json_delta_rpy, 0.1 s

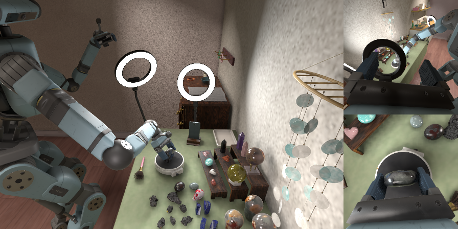R 538 -466 86, 20 -62 -76, -95 -31 0, 71. L 533 86 602, -18 -98 -7, -95 19 -26, 94. Camera -12 -1120 785, 58 66 -48, 75 -66 -1

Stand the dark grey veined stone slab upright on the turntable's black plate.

{"right": {"position": {"x": 0.2, "y": 0.1, "z": -1.0}, "grip": 0.99}}
